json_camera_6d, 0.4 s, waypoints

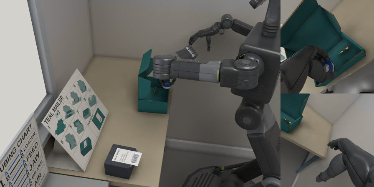R 365 -287 1918, -17 78 61, -96 -27 8, 96, tips 15 -12 123, 21 106 124, 4 107 125, -12 107 122, -28 104 103. L 148 -64 1715, 0 82 58, 97 15 -20, 39, tips 16 -17 124, 21 -67 125, 4 -74 126, -12 -69 122, -27 -68 109. Base. Camera 1901, 1 -81 -59
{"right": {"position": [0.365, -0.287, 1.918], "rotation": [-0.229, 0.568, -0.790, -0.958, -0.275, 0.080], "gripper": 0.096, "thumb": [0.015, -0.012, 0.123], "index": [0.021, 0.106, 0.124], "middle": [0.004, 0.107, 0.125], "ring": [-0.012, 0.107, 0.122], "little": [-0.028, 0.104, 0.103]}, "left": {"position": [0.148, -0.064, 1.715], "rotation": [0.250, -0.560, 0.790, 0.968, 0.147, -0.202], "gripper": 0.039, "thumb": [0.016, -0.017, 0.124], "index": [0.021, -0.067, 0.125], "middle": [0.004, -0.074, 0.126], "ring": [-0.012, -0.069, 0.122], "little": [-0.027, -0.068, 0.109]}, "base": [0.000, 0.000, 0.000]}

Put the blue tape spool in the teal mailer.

{"right": {"position": [0.364, -0.286, 1.918], "rotation": [-0.228, 0.569, -0.790, -0.958, -0.275, 0.079], "gripper": 0.096, "thumb": [0.015, -0.012, 0.123], "index": [0.021, 0.106, 0.124], "middle": [0.004, 0.106, 0.125], "ring": [-0.012, 0.107, 0.122], "little": [-0.028, 0.105, 0.102]}, "left": {"position": [0.092, -0.040, 1.759], "rotation": [0.235, -0.568, 0.789, 0.972, 0.142, -0.187], "gripper": 0.024, "thumb": [0.016, -0.044, 0.117], "index": [0.020, -0.058, 0.122], "middle": [0.004, -0.062, 0.122], "ring": [-0.011, -0.064, 0.121], "little": [-0.027, -0.068, 0.109]}, "base": [0.000, 0.000, 0.000]}
